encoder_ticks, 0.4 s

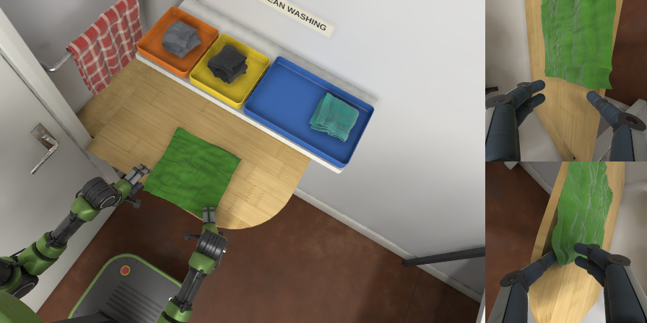R joints -4 -12 116 6 -94 -30, 489 -122 31, 65 45 -62, 50 36 79, 24, tips 0 -22 145, 12 20 146, -12 20 146. L joints -14 -17 130 -2 -99 8, 468 143 89, 81 -8 -59, -59 5 -81, 63, tips 0 41 146, 12 -40 147, -12 -40 147. Torso joints 608. Base. Camera 246 -245 1284, 37 9 -93, 50 -86 11
1997,1912,3374,2113,980,1709,24,0,-22,145,12,20,146,-12,20,146,1884,1855,3525,2025,922,2144,63,0,41,146,12,-40,147,-12,-40,147,608,0,0,2048

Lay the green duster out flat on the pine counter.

1998,1912,3383,2114,970,1709,37,0,-27,145,12,27,146,-12,27,146,1884,1855,3525,2025,922,2144,64,0,41,146,12,-40,147,-12,-40,147,608,0,0,2048
